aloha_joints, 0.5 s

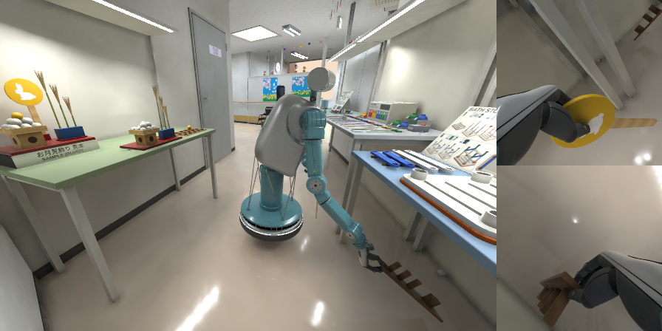R joints 28 11 21 45 -145 19 -44, 528 -461 259, 93 -15 -33, -34 -7 -94, 7, tips 15 37 124, 21 59 124, 5 60 125. L joints 30 50 -76 108 -31 -49 92, 383 191 346, 4 -5 -100, -98 18 -5, 3, tips 16 -37 124, 21 -55 125, 5 -55 126. Torso joints 18. Base. Camera -41 -1149 1036, -10 93 -37, 99 10 -1
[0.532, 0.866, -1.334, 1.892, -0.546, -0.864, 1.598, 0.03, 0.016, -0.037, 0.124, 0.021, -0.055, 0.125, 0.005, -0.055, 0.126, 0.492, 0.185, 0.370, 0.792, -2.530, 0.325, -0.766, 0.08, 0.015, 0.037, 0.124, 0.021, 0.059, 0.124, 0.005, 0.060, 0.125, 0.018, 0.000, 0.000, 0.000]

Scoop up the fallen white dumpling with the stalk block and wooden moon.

[0.531, 0.866, -1.333, 1.892, -0.548, -0.863, 1.599, 0.00, 0.019, -0.060, 0.115, 0.020, -0.039, 0.119, 0.005, -0.048, 0.122, 0.482, 0.183, 0.368, 0.807, -2.521, 0.318, -0.770, 0.00, 0.014, 0.067, 0.109, 0.020, 0.046, 0.119, 0.004, 0.048, 0.120, 0.018, 0.042, -0.032, 0.266]
